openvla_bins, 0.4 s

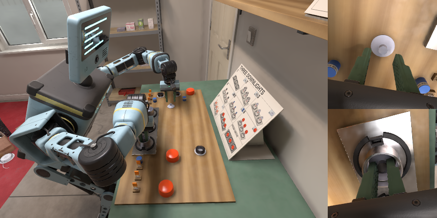R -93 143 841, 8 82 57, -100 5 6, 15. L 42 -57 1093, 7 81 58, -100 4 6, 36. Base. Camera 643, -8 -82 -57

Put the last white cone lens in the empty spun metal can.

128 125 126 128 128 128 67 129 142 137 128 128 128 84 128 128 128
